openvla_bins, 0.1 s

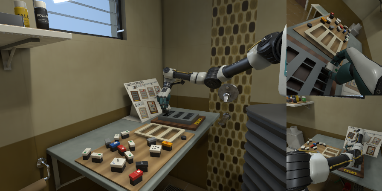R 148 84 1129, 1 99 13, -54 11 -83, 18, tips 16 31 123, 24 63 125, 7 64 124, -10 43 56, -22 41 51. Base. Camera 393, -4 -98 -18

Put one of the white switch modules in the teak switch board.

128 132 129 128 128 128 8 128 128 128 128 128 128 128 128 128 128 128 128 128 128 128 128 128 128
